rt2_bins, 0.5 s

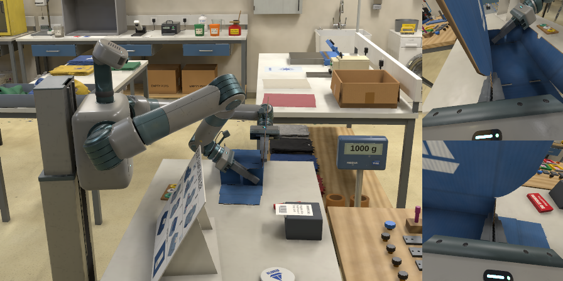R 595 23 829, 81 -16 -57, -19 -98 0, 3. L 664 240 831, -16 -83 -53, -98 19 0, 3. Base. Camera 308 -1781 1617, 6 94 -33, 100 -7 -2

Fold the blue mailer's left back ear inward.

0 128 128 128 128 128 128 255 109 181 137 127 124 134 196 128 128 128
